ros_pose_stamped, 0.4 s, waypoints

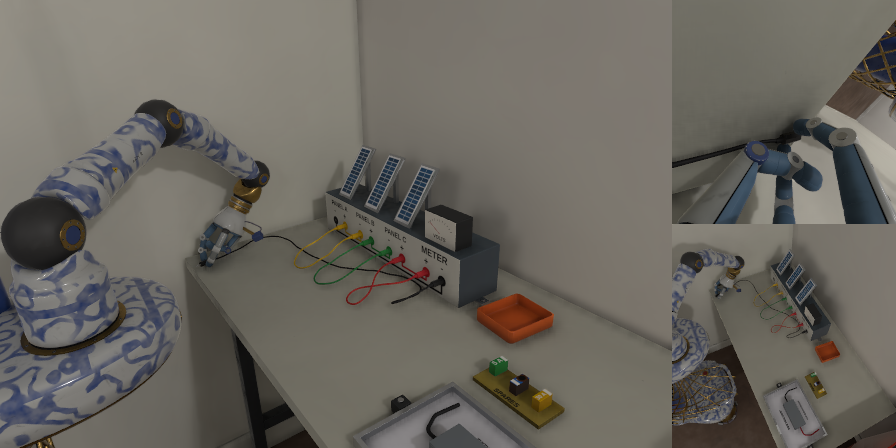R 383 333 10, -62 -1 -79, -79 -5 62, 31, tips 0 28 102, 18 10 147, -18 11 147. Base. Camera 101 -825 579, 46 80 -40, 85 -52 -7
pose: {position: {x: 0.3832, y: 0.3325, z: 0.0100}, orientation: {x: 0.685, y: -0.652, z: -0.231, w: 0.229}}
gripper: {position: 0.0306}
thumb: {thumb_x: 0.0000, thumb_y: 0.0279, thumb_z: 0.1022}
index: {index_x: 0.0183, index_y: 0.0102, index_z: 0.1469}
middle: {middle_x: -0.0182, middle_y: 0.0106, middle_z: 0.1467}
base: {forward: 0.0000, left: 0.0000, turn_left: 0.000}

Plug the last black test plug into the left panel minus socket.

pose: {position: {x: 0.3828, y: 0.3319, z: 0.0108}, orientation: {x: 0.688, y: -0.649, z: -0.230, w: 0.230}}
gripper: {position: 0.0043}
thumb: {thumb_x: 0.0000, thumb_y: 0.0280, thumb_z: 0.1016}
index: {index_x: -0.0007, index_y: -0.0001, index_z: 0.1370}
middle: {middle_x: 0.0012, middle_y: 0.0000, middle_z: 0.1373}
base: {forward: 0.0000, left: 0.0001, turn_left: 0.000}
